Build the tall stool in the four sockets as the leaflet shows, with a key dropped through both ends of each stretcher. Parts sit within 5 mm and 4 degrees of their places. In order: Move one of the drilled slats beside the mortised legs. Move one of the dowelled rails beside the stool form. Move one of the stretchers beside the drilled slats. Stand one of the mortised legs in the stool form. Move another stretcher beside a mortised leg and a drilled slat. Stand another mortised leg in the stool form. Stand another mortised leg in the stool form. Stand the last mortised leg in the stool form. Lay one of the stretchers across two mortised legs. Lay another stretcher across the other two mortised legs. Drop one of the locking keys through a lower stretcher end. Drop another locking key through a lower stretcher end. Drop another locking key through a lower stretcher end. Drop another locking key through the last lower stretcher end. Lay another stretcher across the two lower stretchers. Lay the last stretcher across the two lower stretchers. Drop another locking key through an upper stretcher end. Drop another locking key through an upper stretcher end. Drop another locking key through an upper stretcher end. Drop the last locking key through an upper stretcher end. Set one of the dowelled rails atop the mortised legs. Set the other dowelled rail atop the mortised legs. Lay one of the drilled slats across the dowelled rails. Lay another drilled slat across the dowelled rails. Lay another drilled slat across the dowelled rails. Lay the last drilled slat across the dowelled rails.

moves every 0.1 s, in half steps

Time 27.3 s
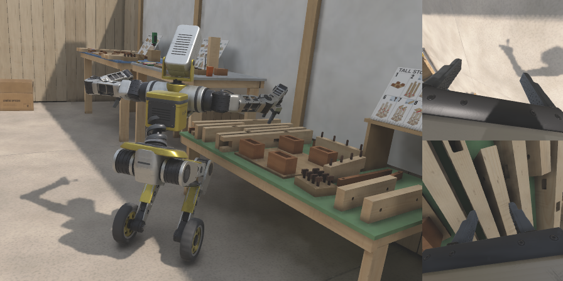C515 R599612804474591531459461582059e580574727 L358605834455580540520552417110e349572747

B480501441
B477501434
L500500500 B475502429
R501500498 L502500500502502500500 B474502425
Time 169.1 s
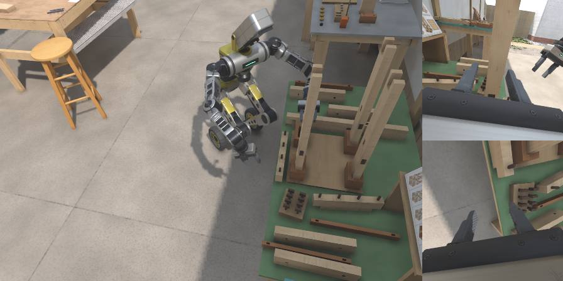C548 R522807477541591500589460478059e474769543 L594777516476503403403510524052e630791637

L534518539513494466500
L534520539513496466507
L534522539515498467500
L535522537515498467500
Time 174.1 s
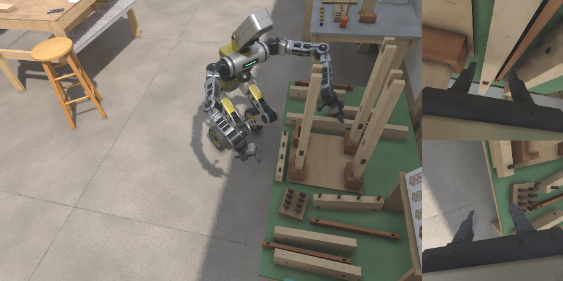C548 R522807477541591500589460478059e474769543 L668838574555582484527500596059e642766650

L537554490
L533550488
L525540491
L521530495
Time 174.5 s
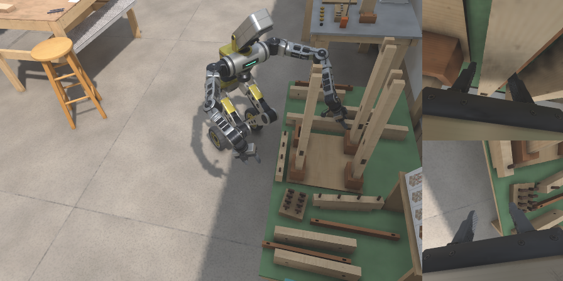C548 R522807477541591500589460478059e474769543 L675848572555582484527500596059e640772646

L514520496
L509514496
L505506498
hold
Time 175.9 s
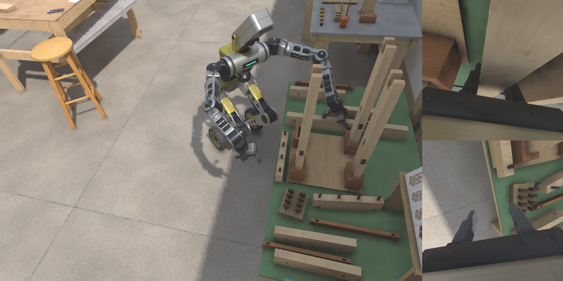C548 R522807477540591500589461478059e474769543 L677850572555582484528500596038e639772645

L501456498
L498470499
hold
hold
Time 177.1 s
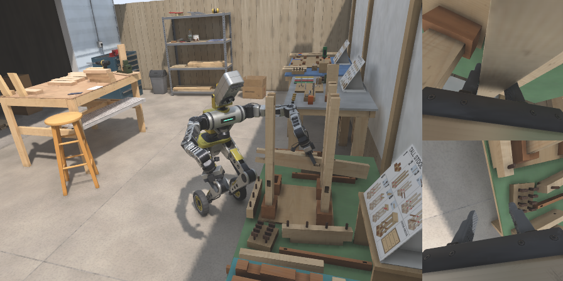C522 R504712593540591498588461474059e459674662 L652725681541589482515513598038e631664762

L449404495487482523500e500466509
L449412495488480525500e498472504
L450420494486480524500e497474501
L449428491486480524500e496476503
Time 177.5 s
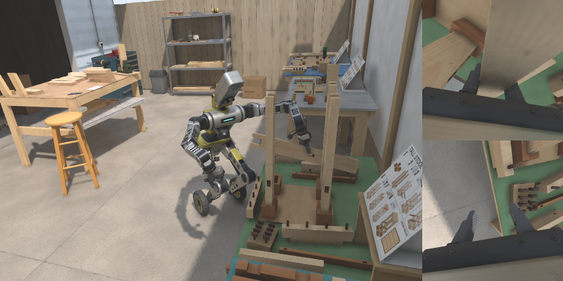C522 R504712593540591498588461474059e459674662 L641707680527594479496523597038e631658763

L451434492486480524500e497478505
L452438493485480526500e499484506
L452440493486480524500e498486504
L452442493486480524500e498486504
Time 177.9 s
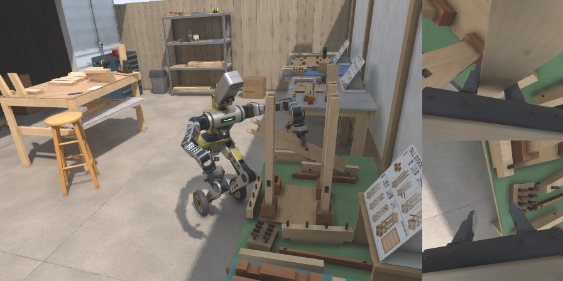C522 R504712593540591498588461474059e459674662 L631695678512596474475529592038e630654764

L453442491486480524500e498486504
L457440493485482526500e499488506
L457440493485480526500e499488506
L457438493486480524500e499488506
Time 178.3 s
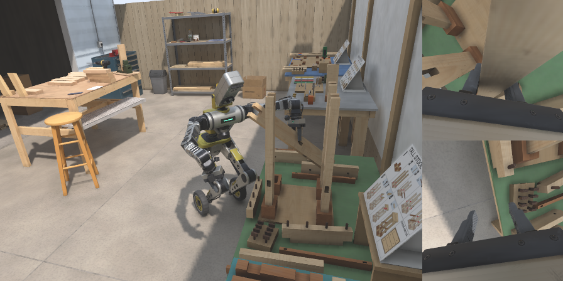C522 R504712593540591498588461474059e459674662 L621684676498594466455530584038e630652764

L456438494486480524500e499488506
L456442494484480524500e501490512
L459442493483480525500e501490512
L459444493483480525500e502494510
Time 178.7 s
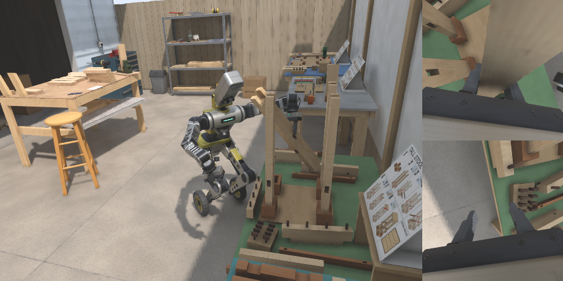C522 R504712593540591498588461474059e459674662 L612672675488589455437527572038e630650765

L461448494484480524500e503496512
L462454495484480524500e504494515
L461458494483480525500e504496515
L461464494483480525500e506502516
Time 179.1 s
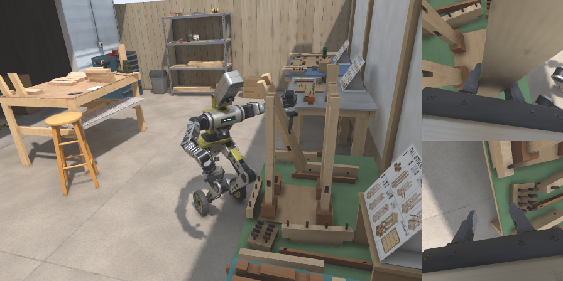C522 R504712593541591498588460474059e459674662 L603663673480580444421521558038e630649768

L462468495484480524500e506504516
L462474495484480524500e507504519
L462480495482480523500e507506519
L464484496482480523500e506506516
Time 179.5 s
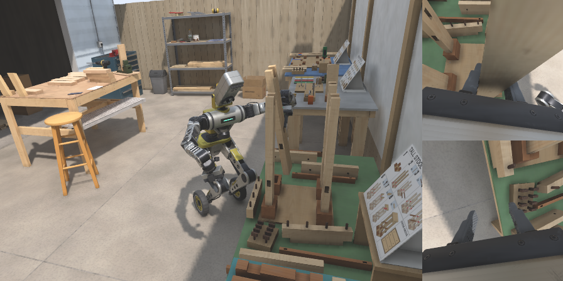C522 R504712593541591498588460474059e459674662 L595659672476569432410511543038e632650771

L466486497484480524500e506506516
L470490497488484521500e504504511
L477494498490488515500
L487508498
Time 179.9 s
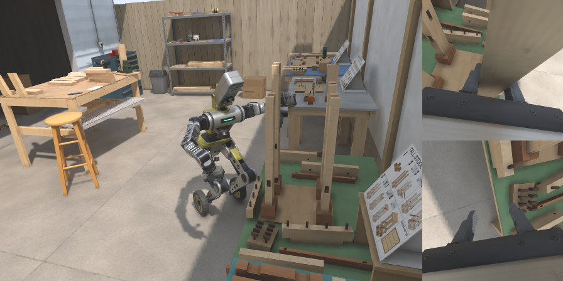C522 R504712593541591498588460474059e459674662 L589658671475558423405500531038e633651774

L496520500497498501500
L502522501
L501512503
L501502503
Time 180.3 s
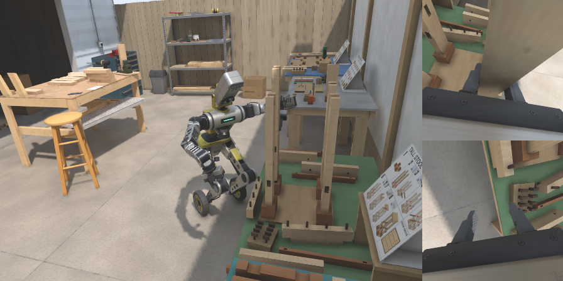C522 R504712593540591498588460474059e459674662 L588663670476558422405500530038e633653774

L499498502
hold
hold
L499494502496500500500
hold
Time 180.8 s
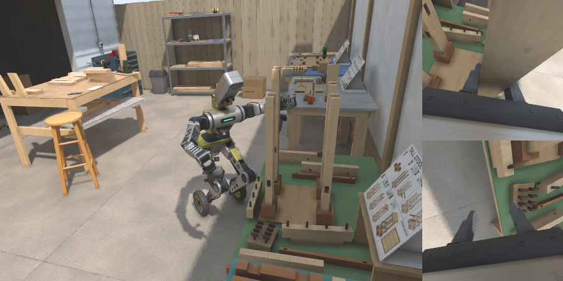C522 R504712593540591498588460474059e459674662 L588663670476558422405500530038e633654774

L499496502495500502500
L500498500494500504500
L500498500
hold
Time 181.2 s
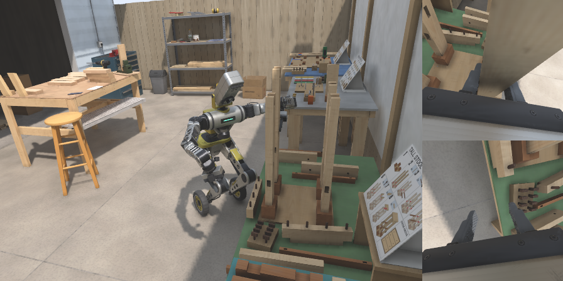C522 R504712593540591498588460474059e459674662 L588664670475555420405500530038e634655775

hold
hold
L499494502496500500500
L499492502
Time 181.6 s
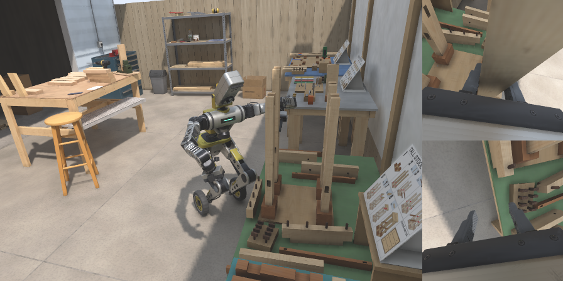C522 R504712593540591498588460474059e459674662 L588664670475555420405500530038e634655775

hold
hold
L502496505
L503500508
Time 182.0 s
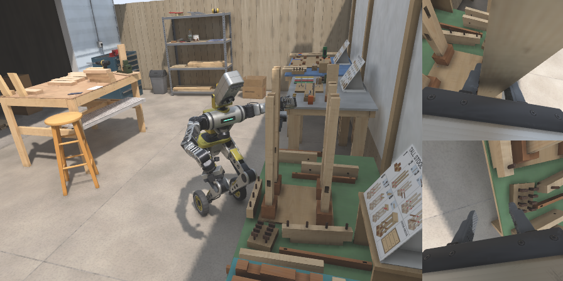C522 R504712593541591498588460474059e459674662 L588664671475555420405500530038e634655776

L501504507
L500506504
L501508503
L500506500
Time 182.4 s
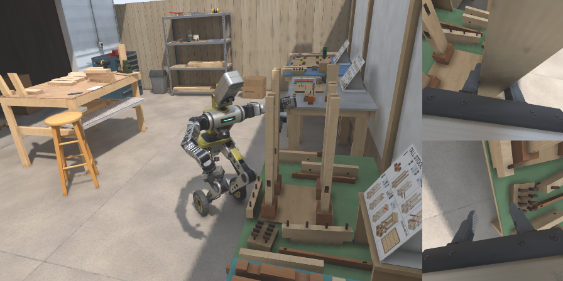C522 R504712593541591498588460474059e459674662 L588666671475555420405500530038e634656777

hold
L499496502
hold
hold
L500514500
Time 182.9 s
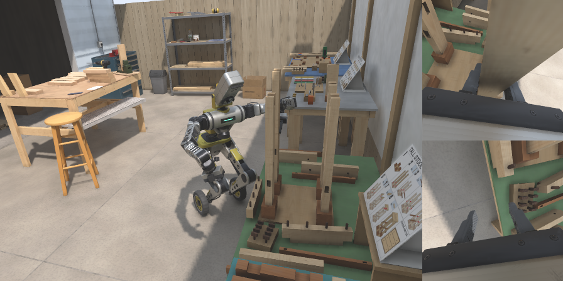C522 R504712593540591498588460474059e459674662 L588667671475555420405500530038e634656777

L498534499
L498546499500500500500e501510503
L500540500
L500538500
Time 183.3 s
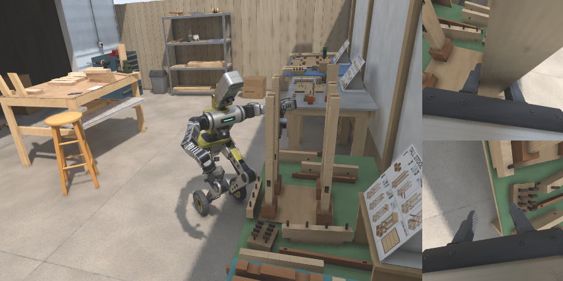C522 R504712593541591498588460474059e459674662 L588676671475555420405500530038e635659777

L500536500
L500528500
L500520500500502500500
L500512500
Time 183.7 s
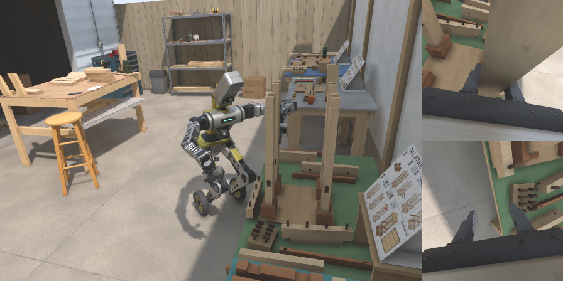C522 R504712593540591498588460474059e459674662 L588684670475555421405500530038e635662778

L499506502500500500500
L499500502
hold
hold
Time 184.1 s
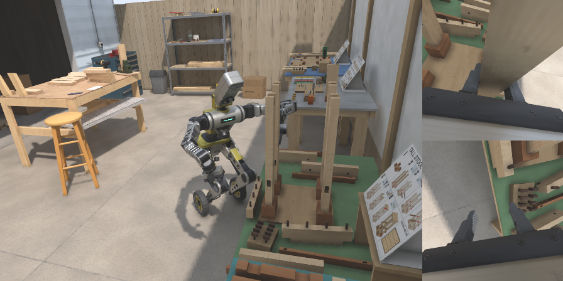C522 R504712593541591498588460474059e459674662 L588685670475555421405500530038e635663777

L500502500501500498514
hold
hold
hold
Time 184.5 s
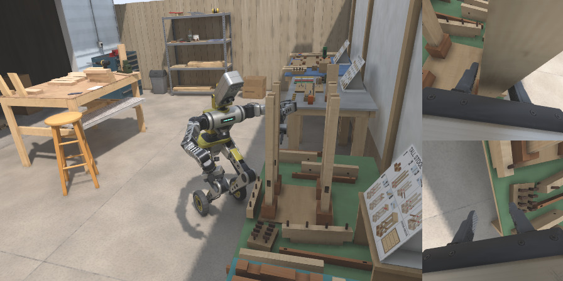C522 R504712593541591498588460474059e459674662 L588685670475556421405501530052e635663777

L501500507
L504494515
L508482526
L514470540
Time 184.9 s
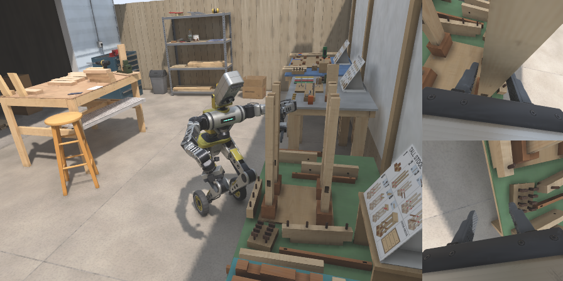C522 R504712593541591498588460474059e459674662 L589682674475556421405501530052e636662780

L516464550
L516462554
L511470541
L507486519
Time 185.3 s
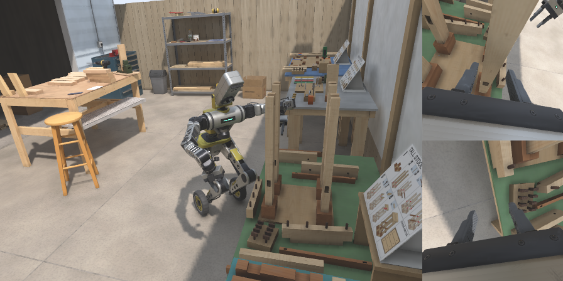C522 R504712594541591498588460474059e459674662 L592676684475556421405501530052e636662791

hold
hold
hold
hold
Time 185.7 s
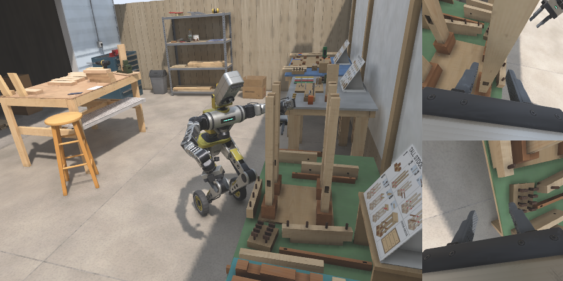C522 R504712593541591498588460474059e459674662 L592675684475556421405501530052e636661791

L500502500
hold
L502502501
hold
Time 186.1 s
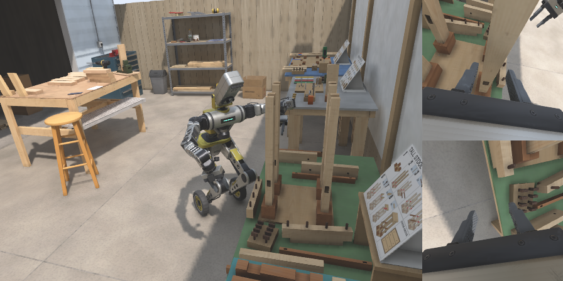C522 R504712593541591498588460474059e459674662 L593676684475556421405501530052e636662791

hold
L507514503501492503500
L514530509505484504500
L522548515506476505500
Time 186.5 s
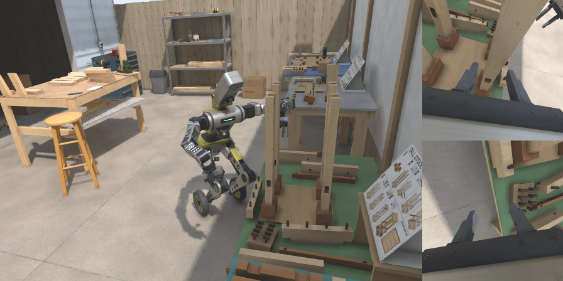C522 R504712593541591498588460474059e459674662 L594679685479557420403499525052e636663793

L528558516509468504500
L532566517509466504500e499508515
L531566515507466503488
L534566512507466503500
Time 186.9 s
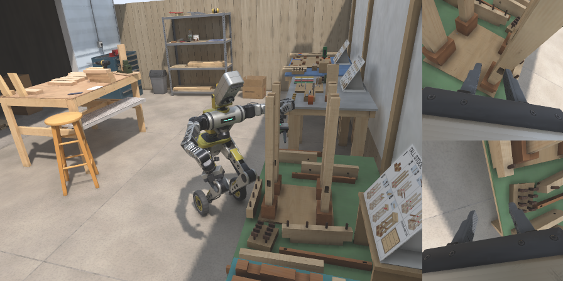C522 R504712593541591498588460474059e459674662 L601692688496561421400495501041e636665796

L535570510507466503500
L533568509506466501500
L534566508504464500500
L536564508504464500500
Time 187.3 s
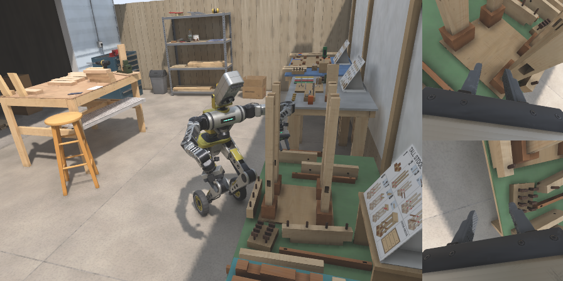C522 R504712593541591498588460474059e459674662 L609709691518565426404494472040e636669794

L536562508503466499500
L535558510503466499500
L534556512503464499500e500516473
L533554514503464499500
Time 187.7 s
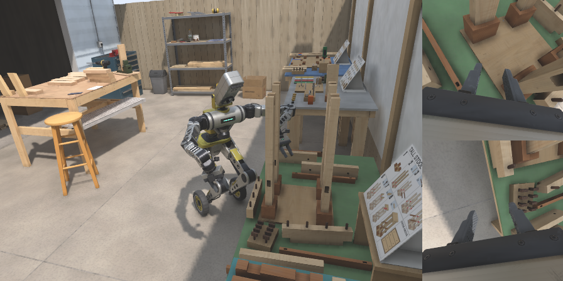C522 R504712593541591498588460474059e459674662 L617721693537566434415495448040e636674789

L532552516502464501500
L528550520504464502500
L527548522504466502500
L527548522504466502500
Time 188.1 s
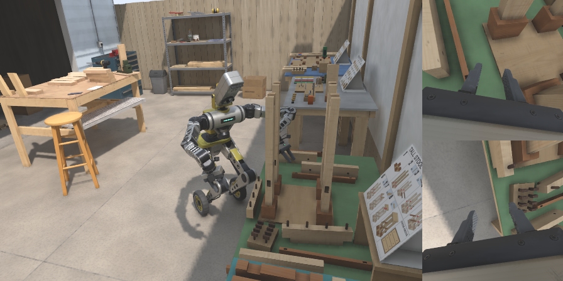C522 R504712593541591498588460474059e459674662 L623732697552568447431496427040e636679784

L526550524505466503500
L522550524506466505500e494516475
L521550526506466505500
L519552525506466505500
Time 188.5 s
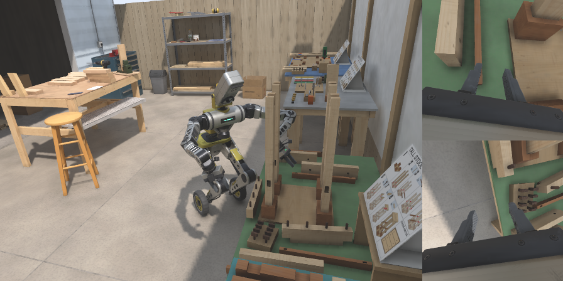C522 R504712593541591498588460474059e459674662 L628743703561571465452497412040e635683779

L518554527506466505500
L515544520507472503500
L510532516505480503500
L505518509
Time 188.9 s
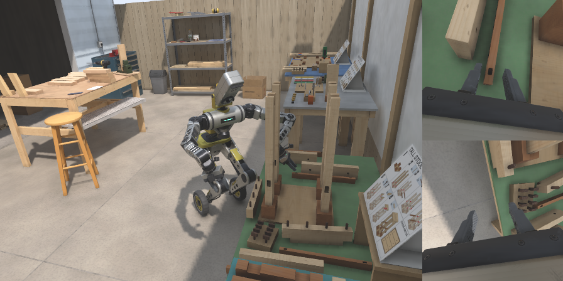C522 R504712593541591498588460474059e459674662 L631752707564574479470500405040e633688775

L501506503500496500500
hold
hold
L520522494
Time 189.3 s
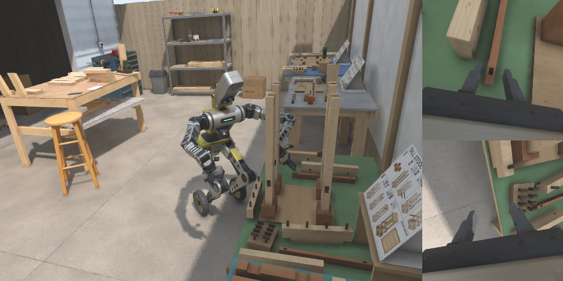C522 R504712593541591498588460474059e459674662 L631752707564574480470500405040e633688775

L539544488
L545552486e496510494
L539546488e497506492
L531538491
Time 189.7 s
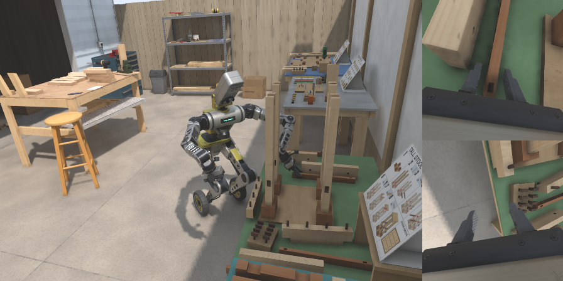C522 R504712593541591498588460474059e459674662 L640763704564574480470500404040e632690774

L521528493
L516520494
L511512496
L505506498
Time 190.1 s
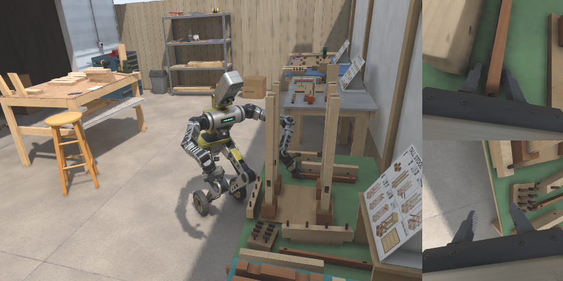C522 R504712593541591498588460474059e459674662 L643767703564574480470500405040e631692773

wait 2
L500500500
L500500500501500503460
hold
L502500501500500500500
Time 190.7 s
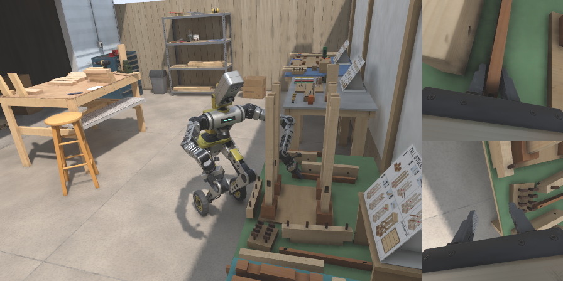C522 R504712593541591498588460474059e459674662 L643767703563575480470500405018e631692773

L502500501
L500498500
L500488500
L500476500
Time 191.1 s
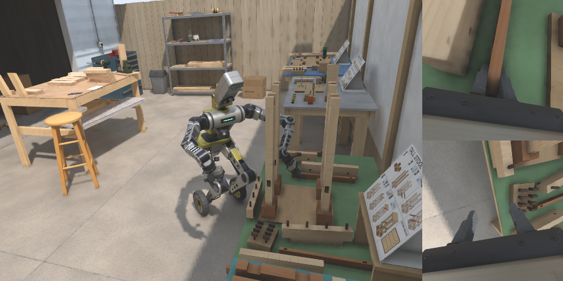C522 R504712593541591498588460474059e459674662 L643765703563575480470500405018e632692774

L501464498
L501462498
L500474500
hold
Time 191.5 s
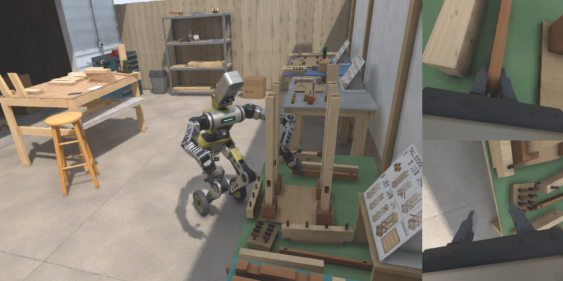C522 R504712593541591498588460474059e459674662 L643759703563575480470500405018e633689775

hold
L500500500499500497500
hold
hold
L509476495504504500500
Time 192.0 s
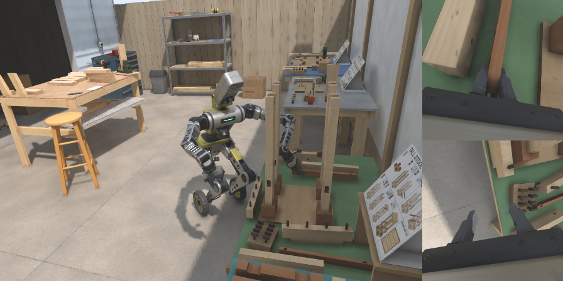C522 R504712593541591498588460474059e459674662 L643759703564574480470500405018e633689775

L520450492513510502500
L529426490519514502500e511454505
L536414490521518503500e510448503
L539410492522520504500
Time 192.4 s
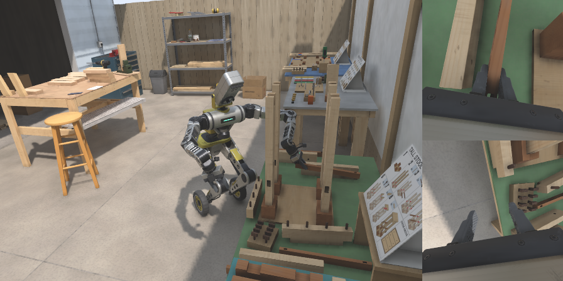C522 R504712593541591498588460474059e459674662 L649745701559579483460510409018e635680777

L538416494524520505500
L538424496526522506500
L534436499522522509500
L531458506519524511500
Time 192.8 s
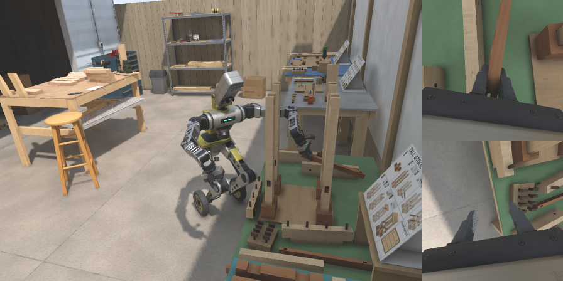C522 R504712593541591498588460474059e459674662 L657729700551585489445523420018e636673778

L528478516517526515500
L526494524509528518500
L527498531498526519500
L531488537490524517500
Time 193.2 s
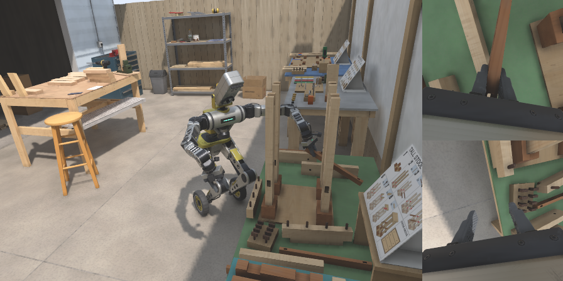C522 R504712593541591498588460474059e459674662 L662727705536592486427519435018e636671785

L535470539483524516500
L537452538481524513500
L541440540480522510500
L540436541479522507500
